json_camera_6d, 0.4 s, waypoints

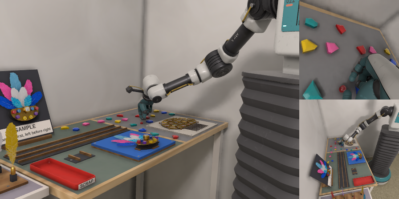R -37 103 1511, -4 98 17, -24 -18 95, 9, tips 18 30 107, 18 64 108, 6 44 74, -10 40 66, -21 39 60. Base. Camera 391, 4 -98 -18
{"arm": {"position": [-0.037, 0.103, 1.511], "rotation": [-0.970, 0.008, -0.245, -0.242, -0.178, 0.954], "gripper": 0.009, "thumb": [0.018, 0.030, 0.107], "index": [0.018, 0.064, 0.108], "middle": [0.006, 0.044, 0.074], "ring": [-0.010, 0.040, 0.066], "little": [-0.021, 0.039, 0.060]}, "base": [0.000, 0.000, 0.000]}

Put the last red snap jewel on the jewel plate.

{"arm": {"position": [-0.038, 0.127, 1.515], "rotation": [-0.970, 0.007, -0.244, -0.242, -0.181, 0.953], "gripper": 0.009, "thumb": [0.018, 0.029, 0.106], "index": [0.018, 0.064, 0.108], "middle": [0.006, 0.044, 0.074], "ring": [-0.010, 0.040, 0.066], "little": [-0.022, 0.040, 0.060]}, "base": [0.000, 0.000, 0.000]}
